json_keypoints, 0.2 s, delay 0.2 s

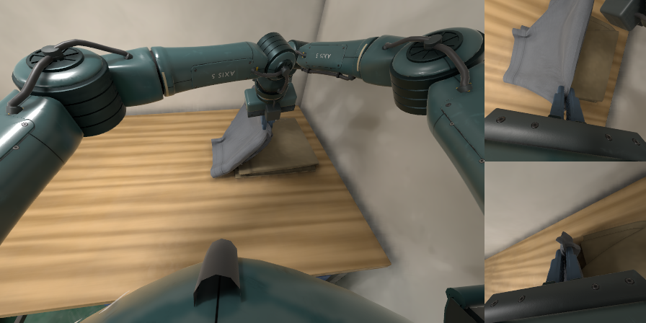R 754 -116 998, 58 36 -73, 3 -90 -43, 6. L 555 -115 1000, 34 -8 -94, 4 -99 10, 6. Base. Head -5 46. Camera 110 -7 1322, 69 -6 -72, -9 -100 0
{"right": {"points": [683.7, -159.7, 1084.7, 753.5, -104.4, 1003.2, 754.2, -128.1, 992.0]}, "left": {"points": [514.4, -105.1, 1112.2, 555.1, -127.7, 1000.9, 554.2, -101.9, 998.3]}, "base": [0.0, 0.0, 0.000], "head": [-0.087, 0.804]}

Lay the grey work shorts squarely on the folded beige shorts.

{"right": {"points": [683.4, -175.6, 1067.2, 753.4, -131.8, 979.2, 754.2, -155.7, 971.6]}, "left": {"points": [513.3, -120.1, 1087.5, 554.5, -154.2, 979.4, 553.7, -130.4, 974.3]}, "base": [0.0, -0.1, 0.000], "head": [-0.088, 0.805]}
